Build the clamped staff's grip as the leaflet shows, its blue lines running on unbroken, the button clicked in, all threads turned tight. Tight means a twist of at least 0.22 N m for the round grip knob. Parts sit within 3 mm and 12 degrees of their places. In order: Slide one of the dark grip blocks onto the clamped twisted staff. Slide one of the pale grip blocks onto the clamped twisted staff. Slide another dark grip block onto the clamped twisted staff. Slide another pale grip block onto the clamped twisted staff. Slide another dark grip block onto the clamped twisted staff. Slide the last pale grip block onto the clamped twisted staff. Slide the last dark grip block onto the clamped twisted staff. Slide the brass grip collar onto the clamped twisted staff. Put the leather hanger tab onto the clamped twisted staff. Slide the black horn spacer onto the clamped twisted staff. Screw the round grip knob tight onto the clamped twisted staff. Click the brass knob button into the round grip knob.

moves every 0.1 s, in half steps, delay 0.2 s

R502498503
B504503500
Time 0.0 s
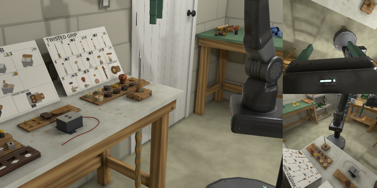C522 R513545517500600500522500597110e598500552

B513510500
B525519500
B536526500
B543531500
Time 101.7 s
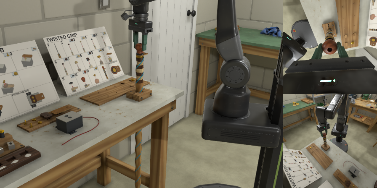C522 R501592608500600500440500580044e574495567

R502502499500616500500
R502502499500616500500
R502502499500616500500
R502502499500616500500
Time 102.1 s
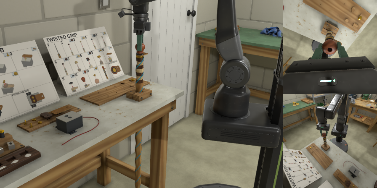C522 R501592608500600500523500597044e574495566

R502502499500616500500
R502502499500616500500
R502502499500616500500
R502502499500616500500
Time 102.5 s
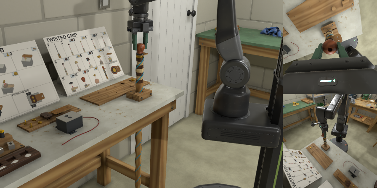C522 R501592608500600500589500545044e574495567

R502502499500614500500
R502504499500614500500
R502504499500616500500
R500504500500616500500
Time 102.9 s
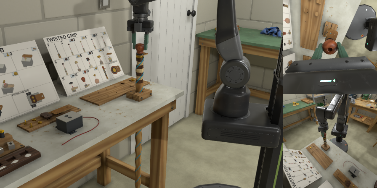C522 R501592608500600500592500461044e574495567

R500504500500614500500
R500504500500604500500
R500504500500588500500
R500504500500552500500
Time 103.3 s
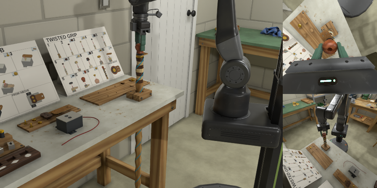C522 R501592608500600500540500409044e574495567

R500504500500518500500
hold
hold
R500504500500500500513
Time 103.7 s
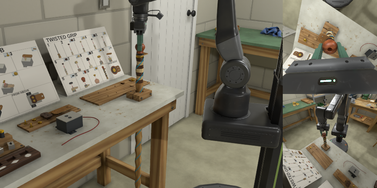C522 R501592608500600500490500401044e574495567

hold
hold
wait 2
R502500499
R502498499500482500500
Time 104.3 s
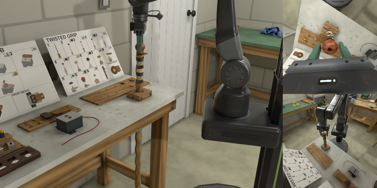C522 R501593608500600500490500401057e574496567

R502498499500446500500
R502498499500416500500
R502498499500398500500
R502498499500388500500
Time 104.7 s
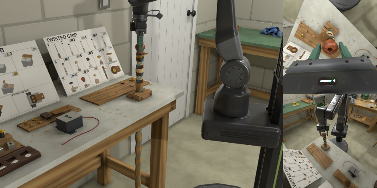C522 R501593608500600500517500401057e574496567

R502500499500386500500
R502500499500386500500
R500498500500386500500
R500498500498386501500
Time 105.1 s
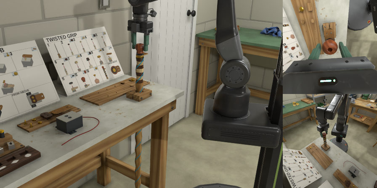C522 R501593608500600500585500447057e574495567

R502500499500386500500
R503500501500386500500
R502498499500386500500
R502498499500386500500
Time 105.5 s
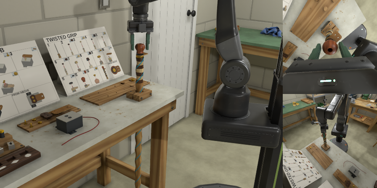C522 R501593608500600500595500530057e574495567

R502498499500386500500
R500500500500386500500
R500500500500386500500
R502498499500386500500
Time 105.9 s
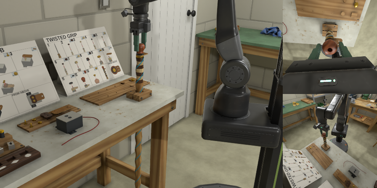C522 R501593608500600500538500592057e574495567

R502498499500386500500
R502498499500386500500
R502500499500386500500
R502500499500386500500
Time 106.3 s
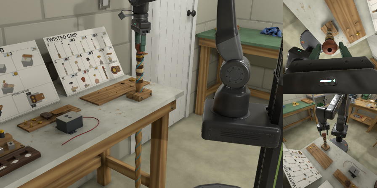C522 R501593608500600500454500589057e574495567

R502500499500386500500
R502498499500386500500
R502498499500386500500
R502498499501386502500
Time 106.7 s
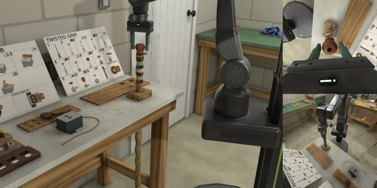C522 R501593608500600500403500522057e574495567

R502500499500386500500
R502498499500392500500
R500498500498404501500
R502498499498432501460
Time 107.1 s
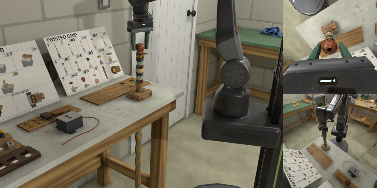C522 R501593608501600500420500441057e574495567

R502500499500468500460
R502500499500492500460
hold
R502500499500502500460
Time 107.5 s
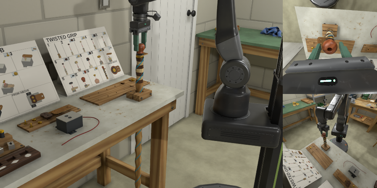C522 R501592608500600500450500413053e574495567

R502500499500500500490
R502500499500520500490
R502500499500554500490
R502500499500584500500
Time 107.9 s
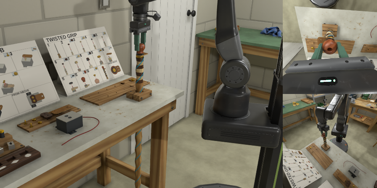C522 R501592608500600499448500414044e574495567

R502500499502604499500
R502500499502612499500
R502500499500614500500
R502500499500614500500
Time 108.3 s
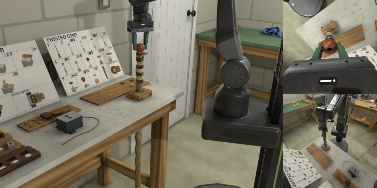C522 R501593608500600500406500465044e574495567

R500500500500614500500
R500500500500614500500
R500500500500614500500
R500500500500614500500
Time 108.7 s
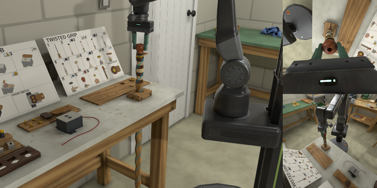C522 R501593608499600500413500549044e574495567

R500500500500614500500
R500500500499614498500
R500500500499614498500
R500500500500614500500
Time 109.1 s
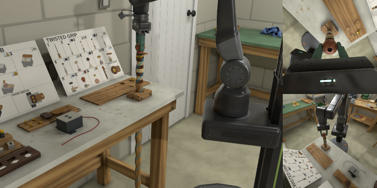C522 R501593608499600500480500598044e574495566

R500500500500614500500
R500500500500614500500
R500500500500614500500
R500500500500616500500
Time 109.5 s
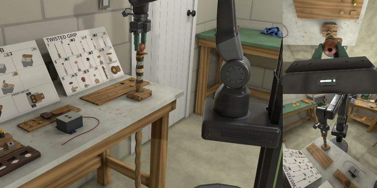C522 R501593608500600500562500578044e574495567

R500500500500616500500
R500500500500614500500
R500500500500614500500
R500500500500614500500
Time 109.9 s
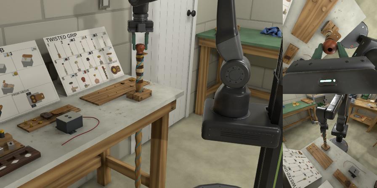C522 R501593608500600500600500503044e574495567

R500500500500614500500
R500500500500614500500
R500500500500614500500
R502500499500608500500
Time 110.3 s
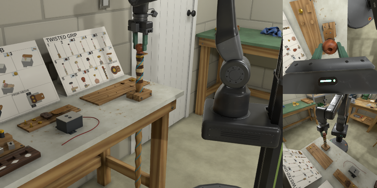C522 R501593608500600500567500426044e574495567

R502500499500596500500
R502500499500568500500
R502500499500532500500
hold
